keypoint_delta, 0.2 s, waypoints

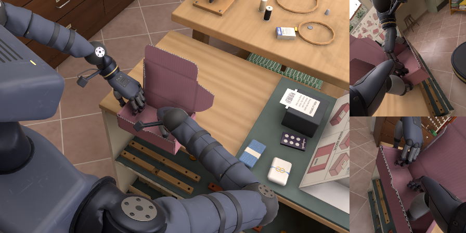R -9 983 711, 0 100 2, -18 -2 98, 83, tips 16 -2 124, 21 95 125, 4 97 125, -13 96 121, -27 96 107. L -131 961 788, 5 100 -1, -88 5 47, 21, tips 15 -36 125, 21 -71 126, 4 -72 125, -12 -71 122, -27 -67 109. Base. Camera 1800, 2 78 62, 100 -3 0

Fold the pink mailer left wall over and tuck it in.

R501508500496498511502502483t502503501i500500500m499501501r500500500l500501500 L501502502517499489481501509t506460476i499525492m500514496r500507498l500502500 B500500500
